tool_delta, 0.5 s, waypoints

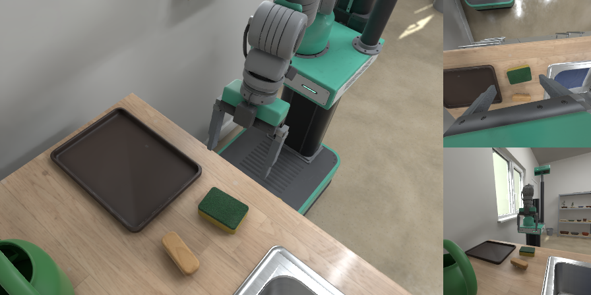R 69 598 436, -14 96 -23, 84 0 -54, 110. Camera 748, 5 79 61, 100 -6 0

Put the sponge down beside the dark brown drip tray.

R508498481500501500500
